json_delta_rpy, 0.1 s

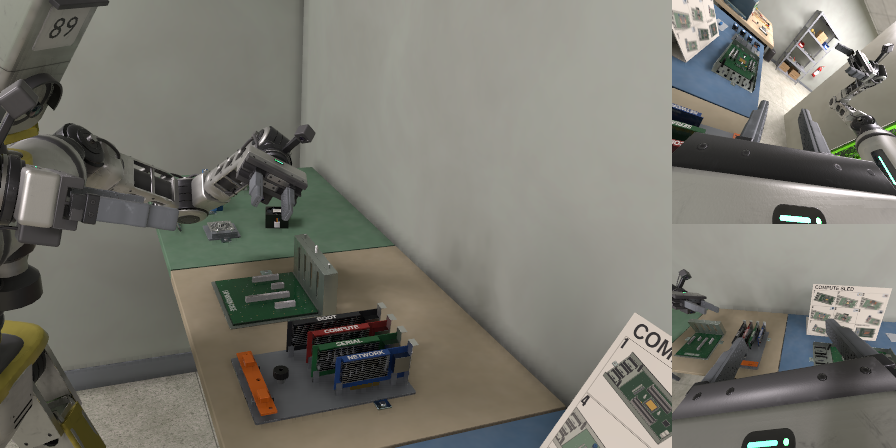R 337 -254 418, 83 48 -29, 54 -81 22, 110. L 419 97 298, 13 -98 -16, -86 -20 47, 43. Base. Camera 542 -867 665, -2 93 -38, 100 4 5

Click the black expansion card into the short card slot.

{"left": {"position": {"x": 5.8, "y": 1.6, "z": -7.2}, "rotation": {"roll": 2.0, "pitch": 1.2, "yaw": 3.4}, "grip": 0.23}}
